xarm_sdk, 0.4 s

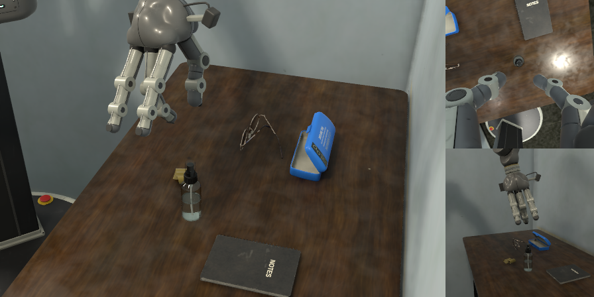R 571 292 962, 23 8 -97, 45 -89 3, 43, tips 0 -34 176, 30 124 157, 0 32 178, -30 125 157. Camera 1334 -64 1444, -72 41 -56, 49 87 1
arm.set_servo_cartesian([571.2, 291.9, 962.2, 178.1, -14.3, 27.0])
arm.set_gripper_position(241)
arm.move_thumb(0.0, -34.2, 176.0)
arm.move_index(30.3, 124.3, 156.9)
arm.move_middle(0.0, 32.3, 178.3)
arm.move_ring(-30.3, 124.7, 156.7)

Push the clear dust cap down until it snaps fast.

finish()
